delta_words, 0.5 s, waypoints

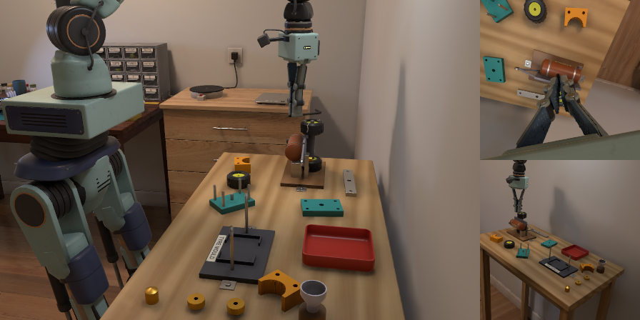R 134 258 1072, 0 100 0, -34 0 94, 4. Base. Camera 430, -1 34 94, 100 1 0

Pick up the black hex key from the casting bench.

R right 1 down 15 near 2 open 10 B499501500
